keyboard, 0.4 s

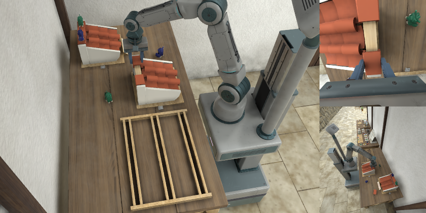R -108 1022 1092, 0 100 -1, -98 0 -17, 41. Base. Camera 1169, 0 79 62, 100 -1 0

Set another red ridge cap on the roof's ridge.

> f1 w1 z15
